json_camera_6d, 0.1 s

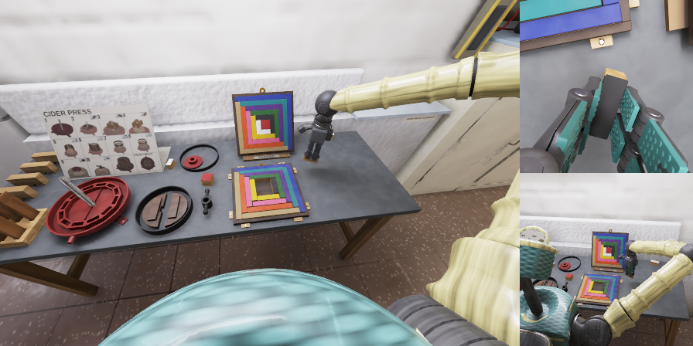R 227 -83 802, -2 67 74, 34 -70 63, 21. Base. Camera 1347, 0 -68 -73
{"arm": {"position": [0.227, -0.083, 0.802], "rotation": [-0.941, -0.266, 0.208, 0.337, -0.695, 0.635], "gripper": 0.021}, "base": [0.000, 0.000, 0.000]}

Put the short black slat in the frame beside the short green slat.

{"arm": {"position": [0.179, -0.066, 0.785], "rotation": [-0.971, -0.197, 0.136, 0.237, -0.709, 0.664], "gripper": 0.013}, "base": [0.000, 0.000, 0.000]}
